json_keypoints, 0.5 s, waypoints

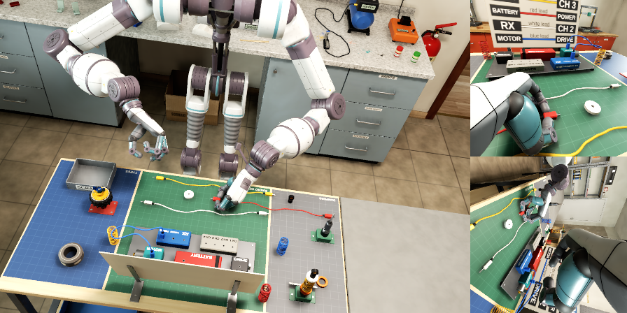R 574 -173 208, 82 -4 -58, 5 100 0, 12, tips 24 35 133, 26 81 135, 8 54 93. L 553 82 -1, -1 -58 -82, -100 1 0, 1, tips 25 -41 133, 28 -72 135, 9 -54 84. Base. Camera 1475 116 1293, -67 0 -74, -10 99 10
{"right": {"points": [476.4, -168.0, 276.8, 573.6, -189.3, 207.7, 575.2, -157.2, 207.7], "thumb": [24.4, 35.3, 133.5], "index": [26.1, 81.2, 135.3], "middle": [8.4, 54.5, 93.0]}, "left": {"points": [553.6, 151.4, 97.4, 542.4, 82.5, -0.8, 563.4, 82.1, -0.7], "thumb": [25.1, -41.2, 132.7], "index": [27.5, -71.5, 135.2], "middle": [8.8, -53.7, 84.5]}, "base": [0.0, 0.0, 0.000]}

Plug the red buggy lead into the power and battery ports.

{"right": {"points": [476.7, -167.5, 276.6, 573.7, -189.4, 207.5, 575.6, -157.2, 207.4], "thumb": [24.5, 35.0, 133.5], "index": [26.1, 81.3, 135.3], "middle": [8.3, 54.5, 93.1]}, "left": {"points": [552.2, 153.2, 123.8, 541.9, 84.5, 25.4, 561.9, 84.2, 25.5], "thumb": [24.9, -43.3, 132.6], "index": [27.1, -69.6, 134.4], "middle": [8.8, -55.0, 82.7]}, "base": [-0.2, -0.1, 0.000]}
